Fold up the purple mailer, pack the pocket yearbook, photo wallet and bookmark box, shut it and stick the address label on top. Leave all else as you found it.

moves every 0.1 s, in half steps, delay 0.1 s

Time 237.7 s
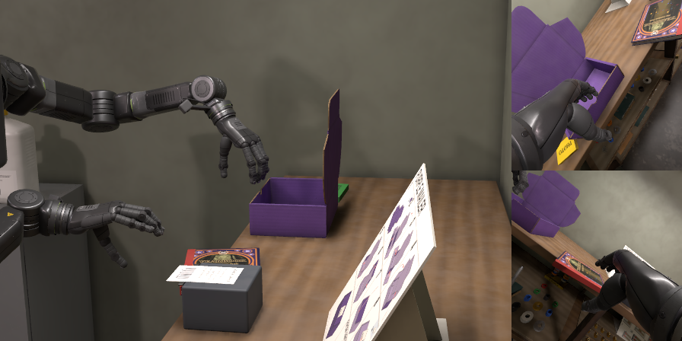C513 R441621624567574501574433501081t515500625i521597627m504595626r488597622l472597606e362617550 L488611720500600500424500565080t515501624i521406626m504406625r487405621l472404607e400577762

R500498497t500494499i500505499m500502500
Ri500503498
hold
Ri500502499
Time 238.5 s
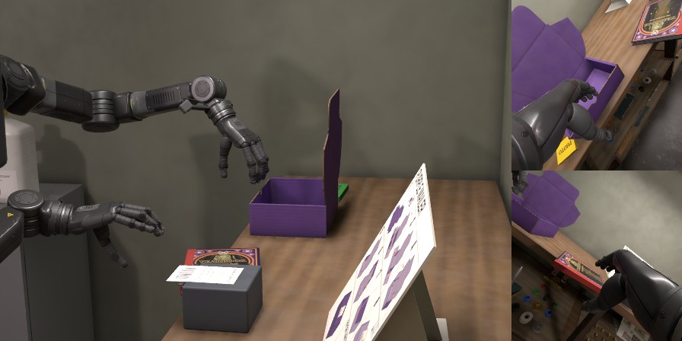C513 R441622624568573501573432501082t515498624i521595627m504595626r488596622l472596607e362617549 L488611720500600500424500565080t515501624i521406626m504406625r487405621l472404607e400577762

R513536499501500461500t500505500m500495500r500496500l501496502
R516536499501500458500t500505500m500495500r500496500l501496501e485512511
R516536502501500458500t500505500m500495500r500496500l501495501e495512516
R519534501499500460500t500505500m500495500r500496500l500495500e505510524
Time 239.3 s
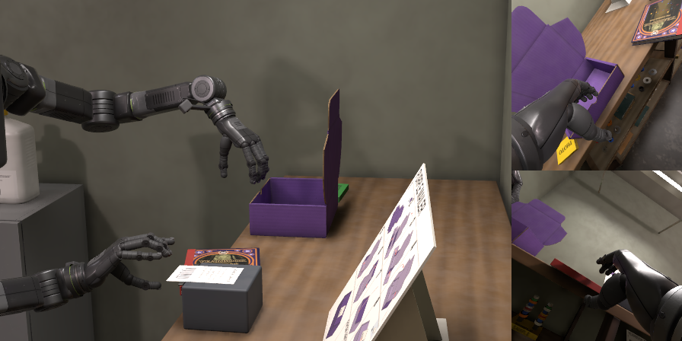C513 R452634624596529501529404501067t515510624i521602625m504583626r488585622l474583611e360621556 L488611720500600500424500565080t515501624i521406626m504406625r487405621l472404607e400577762

R553502499501500496500t500504500m500495500r500495500l499503498
R551502498t500504500m500495500r500495500l499508498
R551500498t500503500m500495500r500495500
R547500500t500503500m500494500r500495500
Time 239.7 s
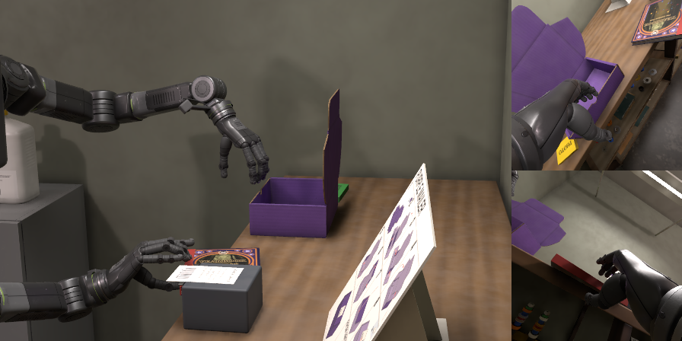C513 R462635624597526501526403500060t515515624i521602625m504577626r488579622l473586610e367620561 L488611720500600500424500565080t515501624i521406626m504406625r487405621l472404607e400577762

R531498498t500503500m500494500r500495500
Rt500503500m500494500r500495500
Rt500503500m500494500r500494500
Rt500503500m500494500r500495500
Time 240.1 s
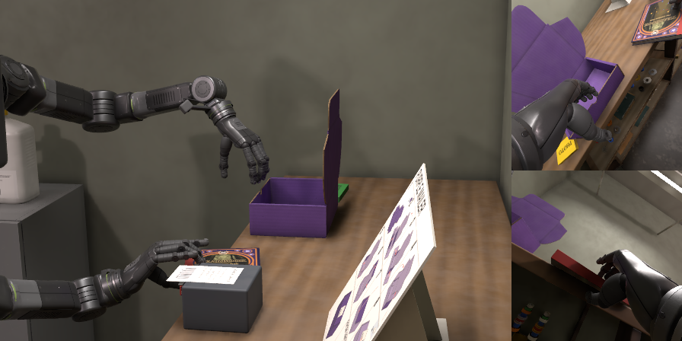C513 R468635624597526501526403500053t515518624i521602625m504569626r488573622l472590609e371619564 L488611720500600500424500565080t515501624i521406626m504406625r487405621l472404607e400577762

Rm500494500r500495500
Rt500503500m500494500r500494500
Rm500494500r500494500
Rt500503500m500499499r500494500
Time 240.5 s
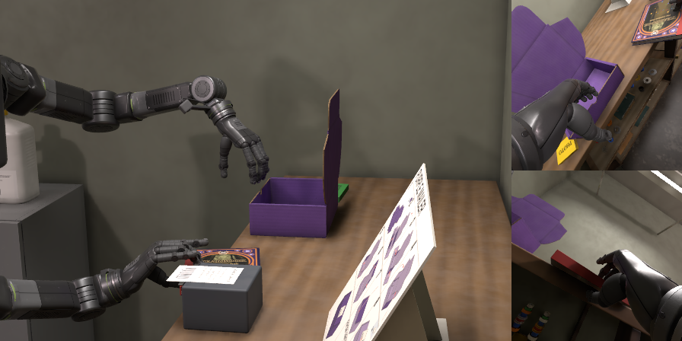C513 R468634624597526501526403500047t515521624i521602625m504563626r488566622l472590609e371619564 L488611720500600500424500565080t515501624i521406626m504406625r487405621l472404607e400577762

Rt500503500m500500499r500494500
Rt500503500r500494500
Rt500503500r500499500
Rt500503500
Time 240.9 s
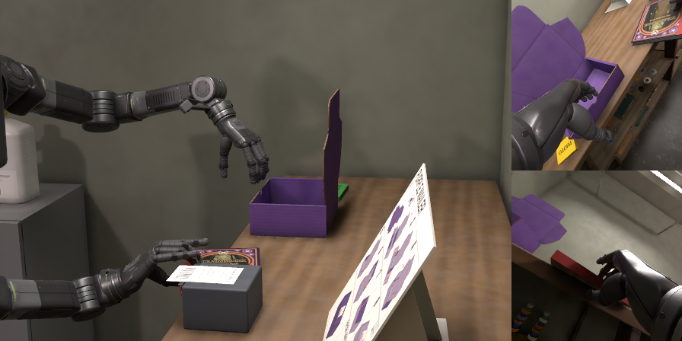C513 R468634624597526501526403500044t515524624i521602625m504563625r488561623l472590609e371619564 L488611720500600500424500565080t515501624i521406626m504406625r487405621l472404607e400577762

Rt500503500r500500499
Rt500503500
Rt500503500
Rt499503500
Rt499503500
Rt500503500
hold
Rt500503500
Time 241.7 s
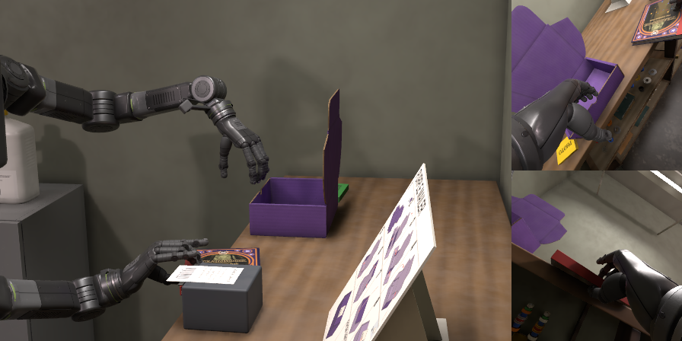C513 R468635624597526501526403501037t515531625i521602625m504564625r488562622l472590609e371619564 L488611720500600500424500565080t515501624i521406626m504406625r487405621l472404607e400577762

Rt500504498i500499500m500498499r500516500
Rt502519493i500490503m500494498l500499500
Rt504532485i500481504m500489496
Rt505535482i500481503m500487495l500498501
Rt504532484i500486501m501485494l500497501
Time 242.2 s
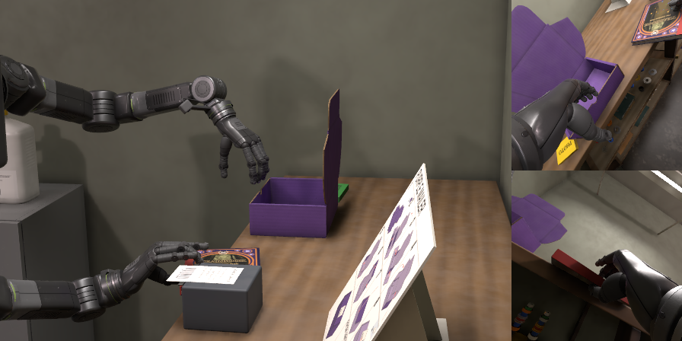C513 R468635624597526501526403501028t515535623i521592628m504564626r488577622l472589609e371619564 L488611720500600500424500565080t515501624i521406626m504406625r487405621l472404607e400577762

Rt504528486i500492500m501481492r500496499
Rt504525487r500494499l500499500
Rt504526487m501478492r500494499
Rt504536484i500491497m502467490r500495499
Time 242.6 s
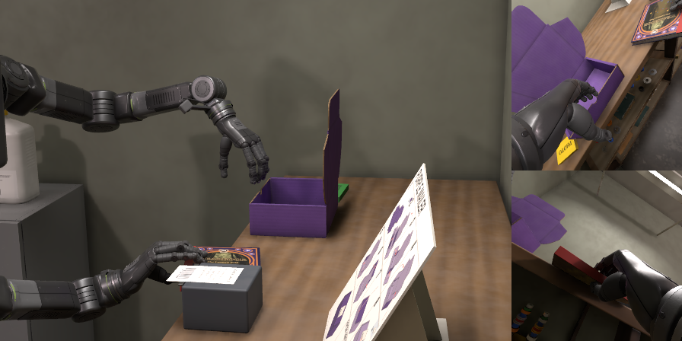C513 R468635624597525501525403501018t515540622i521577629m504568626r488575621l472586610e371619564 L488611720500600500424500565080t515501624i521406626m504406625r487405621l472404607e400577762

Rt504537483i500489495r500496499l500499500
Rt504538482i500490495m501466488r500496500
Rt506541478m504465484
Ri500499499r500497500l500499500
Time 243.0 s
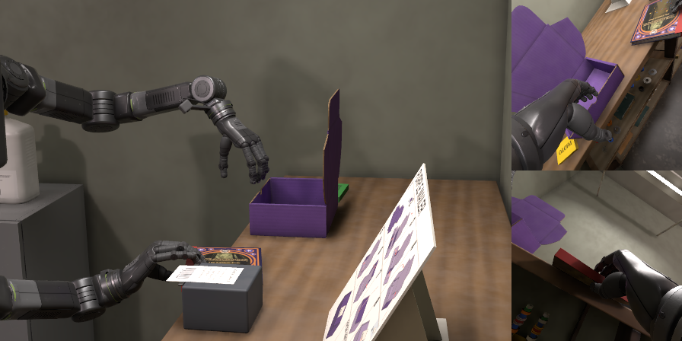C513 R467634624597525501525403501014t514539625i521568625m502566630r488569620l472586610e371619564 L488611720500600500424500565080t515501624i521406626m504406625r487405621l472404607e400577762

R501500498r500497500
hold
Rr500496500
hold
Rt506542477m503464482
hold
R501498498m503464481r500496499
R506484499504500508500
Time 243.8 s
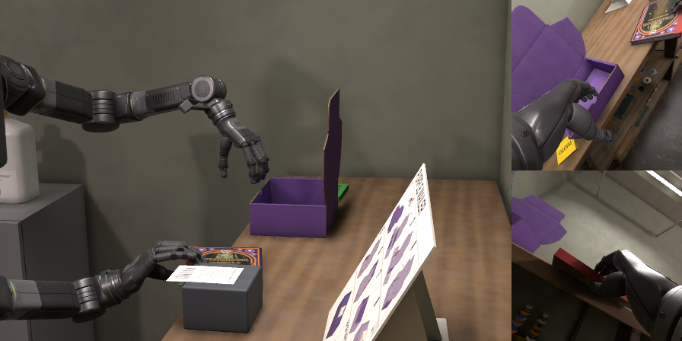C513 R467634624597525500525403501013t515539625i521568624m503567630r487566621l472585610e371619564 L488611720500600500424500565080t515501624i521406626m504406625r487405621l472404607e400577762

R511464498504500515500i500500501m503463481
R515448496502500521500
R515444496502500521500
R517446497501500523500e511486481
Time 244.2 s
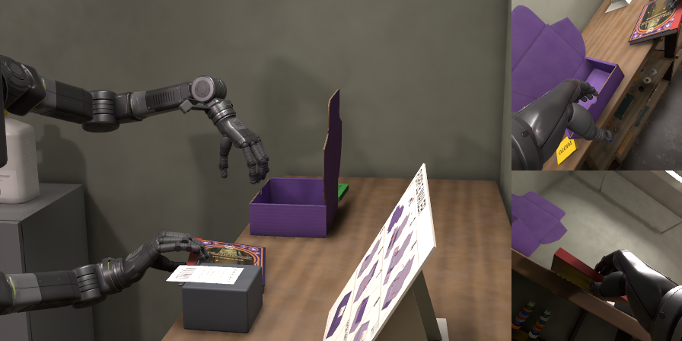C513 R469629625595532501532405501013t515539625i521569625m503566630r487566621l472585610e371618561 L488611720500600500424500565080t515501624i521406626m504406625r487405621l472404607e400577762

R518448499502500524500i499498499m503463479r501496499e517484487
R524448498503502530500e525482493
R528450498501502536500
R530452500502500538500t502539478m503462479l500499500
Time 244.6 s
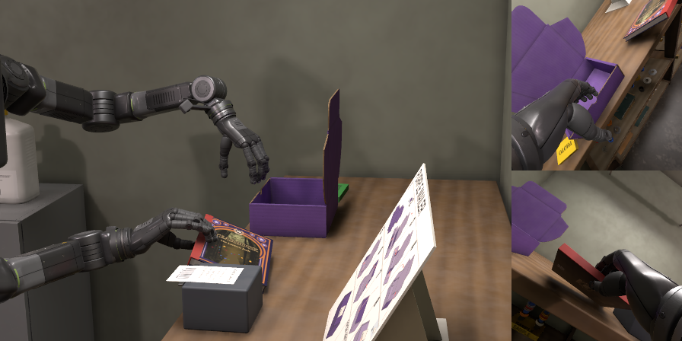C513 R473620624588548501548412501012t517541625i520570625m503566630r488565621l472585610e373615558 L488611720500600500424500565080t515501624i521406626m504406625r487405621l472404607e400577762

R530454500501500540500
R528454498502500541500
R526452499501500540500
R520450500501502540500
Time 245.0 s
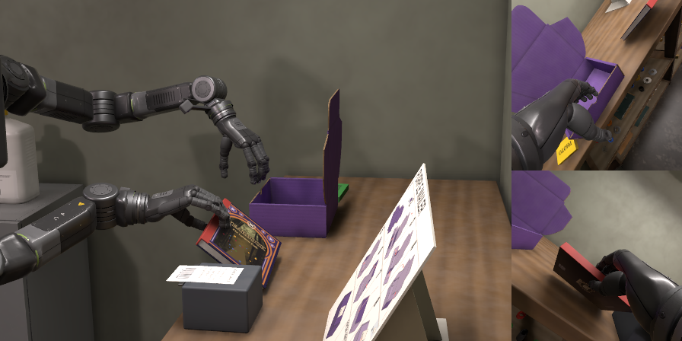C513 R479613624572569500569428501011t518542625i520570625m502565630r488564621l472584610e383609558 L488611720500600500424500565080t515501624i521406626m504406625r487405621l472404607e400577762

R514448501502502538500t498537478i501495499e560442509
R512448501502500538500t496536479m504465480r500497500
R511446498502500538500
R498438499500500534500t491533481i501490499m504468481
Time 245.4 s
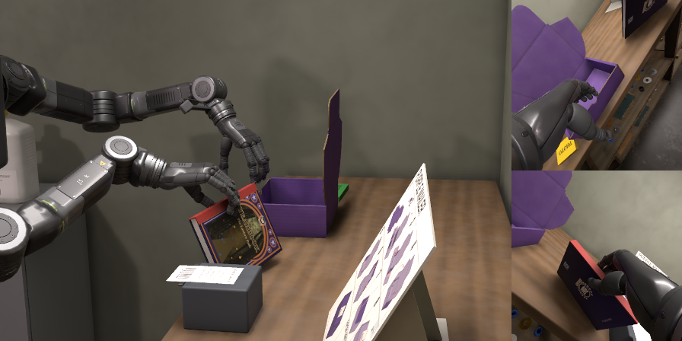C513 R482605624551586500586449501008t523545624i519574625m502562630r488561620l472584610e394598560 L489611720500600500424500565080t515501624i521406626m504406625r487405621l472404607e400577762

R484430498500500527500t489532480i502489498r500502501
R468424499499500522500t488532480i502488498r500504501
R462422497500500520500
R458420499500500517500t487532480m504469481r500501500e527450507
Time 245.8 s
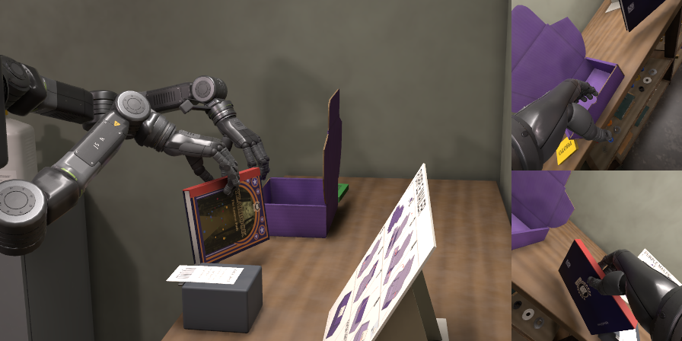C513 R480593624532595500595468501007t524546623i519575625m502561630r488561621l472584610e402588563 L489611720500600500424500565080t515501624i521406626m504406625r487405621l472404607e400577762

R460422498500500517500t486532480i503489498r500498499e528440503
R471442499499500512500e520450500
R485470497e510474500
Re503494500
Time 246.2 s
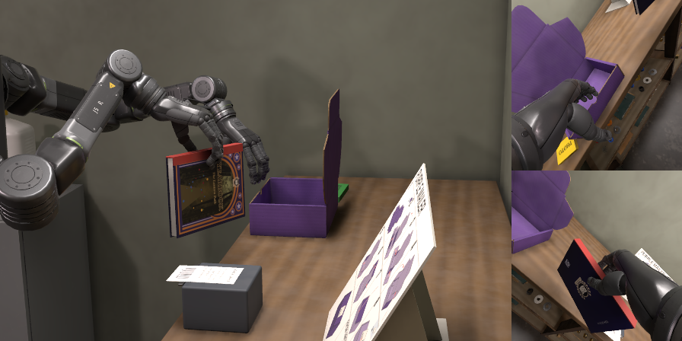C513 R472579625521598500598479501008t523545624i519575625m502562630r488561621l472584610e406578563 L488611720500600500424500565080t515501624i521406626m504406625r487405621l472404607e400577762

hold
hold
hold
hold
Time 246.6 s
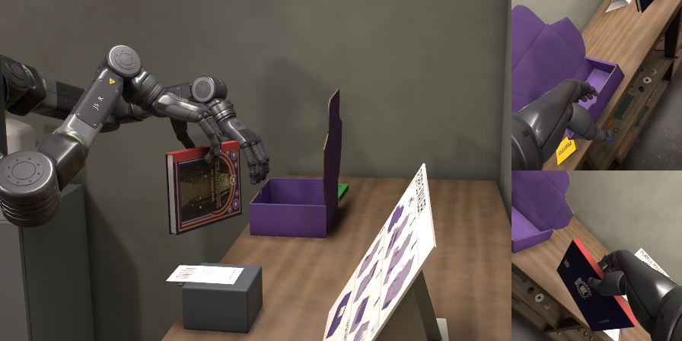C513 R472579624521598500598479501008t523545624i520575625m502562630r488561620l472584610e407577563 L489611720500600500424500565080t515501624i521406626m504406625r487405621l472404607e400577762

hold
hold
B501502501
R496494499 B506508505
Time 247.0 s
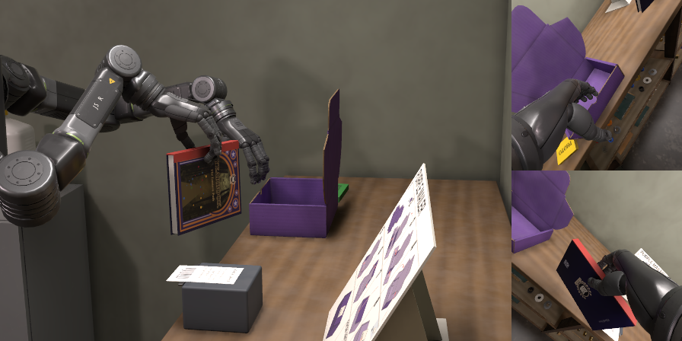C513 R472579624521598500598479501009t522545624i520575625m502562630r488561620l472584610e407577563 L488611720500600500424500565080t515501624i521406626m504406625r487405621l472404607e400577762

B514519513
B523530520
B530541526
B535548531
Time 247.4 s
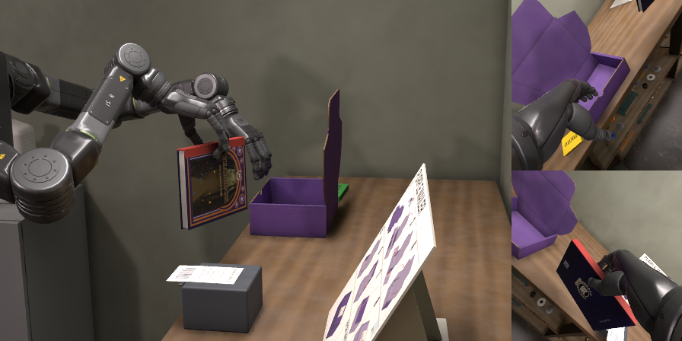C513 R478578633521598501598479504009t522545624i520574625m502562630r488561620l472584610e416577571 L491610729500600500422500562080t515501624i521406626m504406625r487405621l472404607e402577769

B537552534
B537552534
B536551533
B533545530
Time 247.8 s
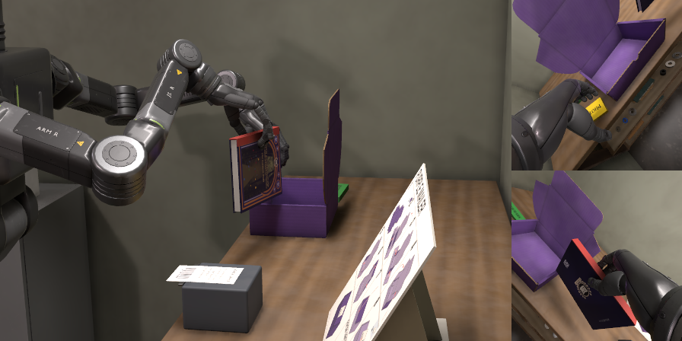C513 R499579665520598503597479513009t522545624i520574625m502562630r488561620l472584610e441577595 L503611761500600499416500555080t515501624i521406626m504406625r487405621l472404607e409577791

B528538525
B521529519
B513518512
hold
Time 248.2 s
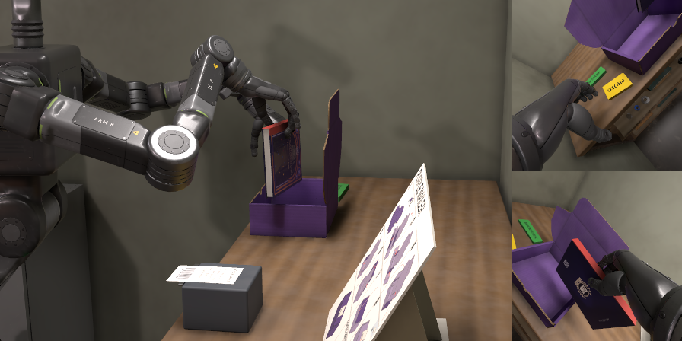C513 R512579690520598504596479521009t522545624i520574625m502562630r488561620l472584610e459577616 L509611786500600499412500548080t515501624i521406626m504406625r487405621l472404607e413576809

hold
R496494492
hold
hold
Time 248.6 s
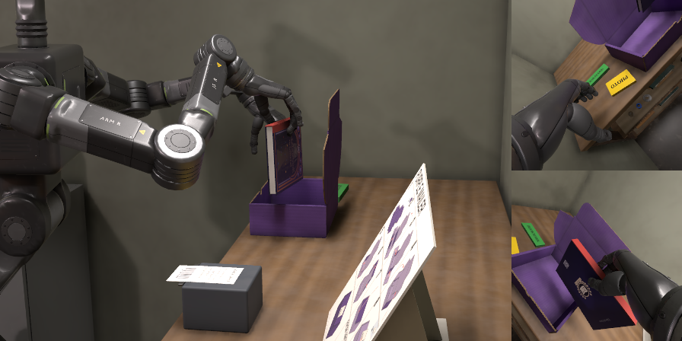C513 R512578691521598505595479521009t522545624i520574625m502562630r488561620l472584610e461577618 L508610788500600500412500548080t515501624i521406626m504406625r487405621l472404607e413576812

hold
hold
hold
hold
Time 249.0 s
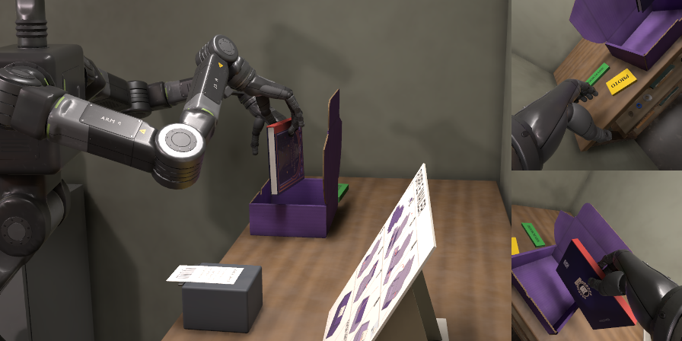C513 R513579693520598504595479522009t522545624i520574625m502562630r488561620l472584610e461577619 L509611789500600499412500548080t515501624i521406626m504406625r487405621l472404607e413577811

hold
hold
R510500534497492488500
R519506569493484475500
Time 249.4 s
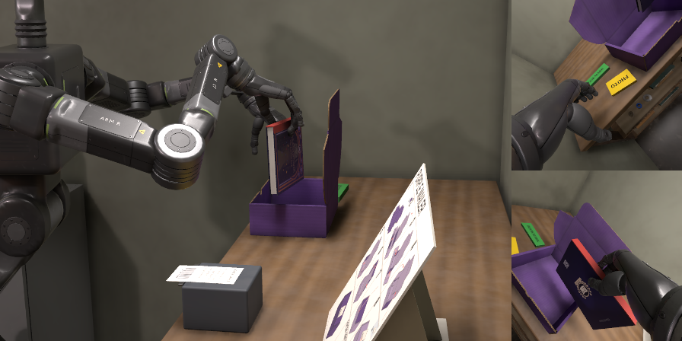C513 R512579692520598504595479521009t522545624i520574625m502562630r488561620l472584610e461577618 L509611789500600500412500548080t515501624i521406626m504406625r487405621l472404607e413577811

R524508592494478468500
R524506586494480468500
R514502555495486479500
hold
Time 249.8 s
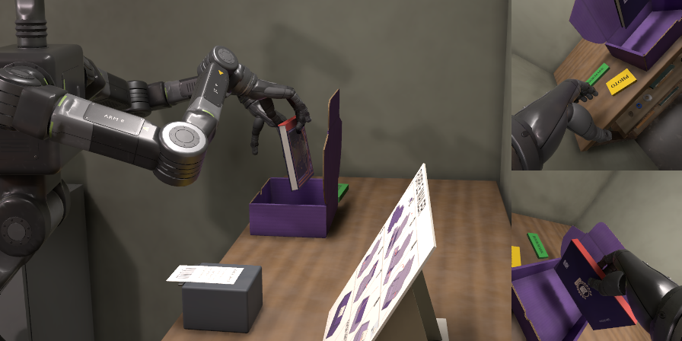C513 R518581707536593503587465534009t522545624i520574625m502562630r488561620l472584610e462577626 L509611789500600499412500548080t515501624i521406626m504406625r487405621l472404607e413577811

hold
hold
R497494498501500498500
R497512500500500493500
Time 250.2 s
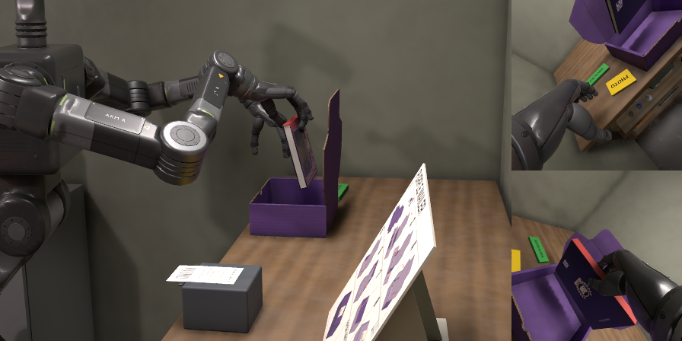C513 R519581710540592503585462536009t522545624i520574625m502562630r488561620l472584610e462578628 L509611789500600500412500548080t515501624i521406626m504406625r487405621l472404607e413577811

R499542502501500486500
R500568500500502480500e483544485
R503578500499502477500e479548485
R500574500498500476500e478546489
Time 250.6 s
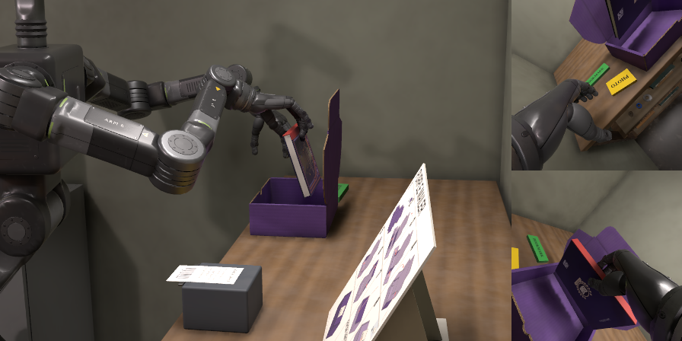C513 R520589710547588503582455536009t522545624i520574625m502562630r488561620l472584610e460583626 L509611789500600499412500548080t515501624i521406626m504406625r487405621l472404607e413577811

R499568502496500475500e475544494
R494562501496500475500e476540495
R493554500496500475500e477536498
R488550499496500472500e478536499
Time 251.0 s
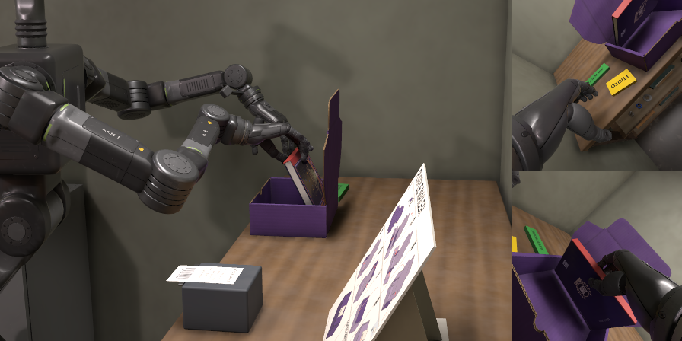C513 R521603711560580501574444537009t522545624i520575625m502562630r488561620l472584610e455591624 L509611789500600500412500548080t515501624i521406626m504406625r487405621l472404607e413576811

R482542501495500469500e479534502
R476538502494500474500
R473534503497500483500
R482528501498500493500
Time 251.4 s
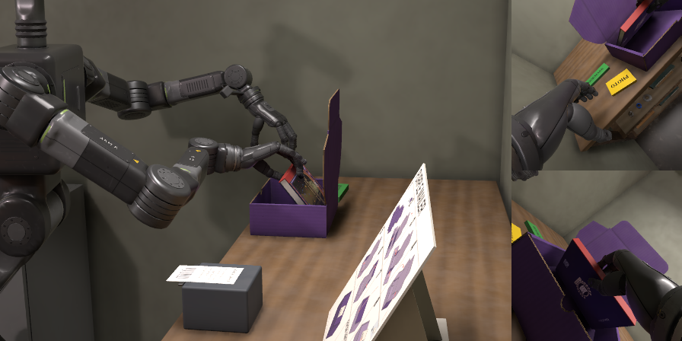C513 R518612711574567499562432539009t522545624i520575625m502562630r488561620l472584610e451598624 L509611789500600500412500548080t515501624i521406626m504406625r487405621l472404607e413577811

R491520499
Rt488535479i502491499
hold
hold
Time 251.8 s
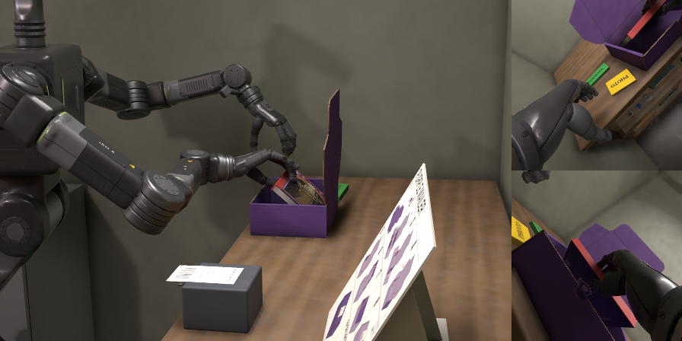C513 R515615712577564499559430540009t522544624i521574625m502562630r488561620l472584610e449601624 L508611789500600500412500548080t515501624i521406626m504406625r487405621l472404607e413577811

R504506495t493529485i501493499m503479490
Rt496510497i500498500m501491497
Rt500499500i500501500m499500500r500501500
Rt499499500m499501500r500502500l500502500
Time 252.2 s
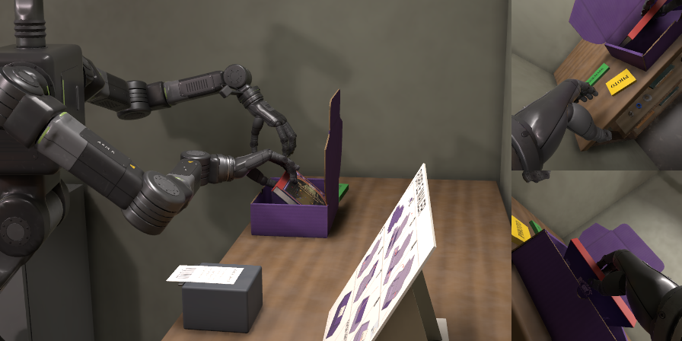C513 R515615712577564499559430540010t523543624i521574625m503563630r488561620l472584610e449601624 L508611789500600500412500548080t515501624i521406626m504406625r487405621l472404607e413577811

Rt499499499i500503500m500502500r500503500l500503500
Rt498500499i500503500m501503499r500503500l501501500
Rt497494499i500506500m501506498r500506500l501503500
Rt493482499i500510500m501511497r500512501l500508498
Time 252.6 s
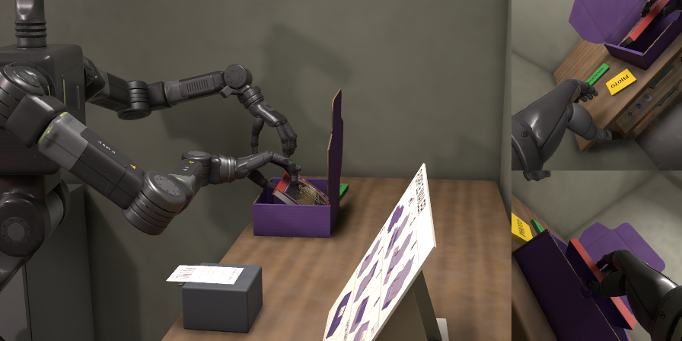C513 R516616712576565499560431540016t523539625i521577625m502564630r488563620l472586610e449601624 L509611789500600500412500548080t515501624i521406626m504406625r487405621l472404607e413577811

Rt491474498i500515500m501512497r500513501l500512496
R500496497t490470497i500517500m501514498r500515501l500511495
Rt491470495i500518499m501514498r500517501l500508496
Rt493474496m501512499r500517500l499507496
